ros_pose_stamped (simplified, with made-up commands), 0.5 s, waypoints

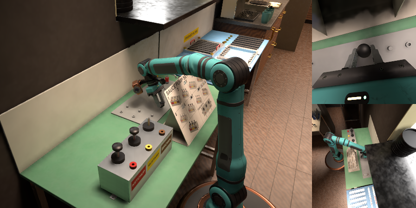R 567 -224 854, -44 0 -90, -1 100 0, 38. Base. Camera -27 892 1666, 41 -73 -54, -86 -51 3
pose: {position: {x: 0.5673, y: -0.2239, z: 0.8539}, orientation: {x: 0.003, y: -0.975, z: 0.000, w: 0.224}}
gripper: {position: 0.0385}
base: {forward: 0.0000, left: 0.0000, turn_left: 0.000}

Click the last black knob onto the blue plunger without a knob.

pose: {position: {x: 0.5345, y: -0.0589, z: 0.9784}, orientation: {x: -0.117, y: -0.971, z: -0.025, w: 0.205}}
gripper: {position: 0.0002}
base: {forward: 0.0000, left: 0.0002, turn_left: 0.000}
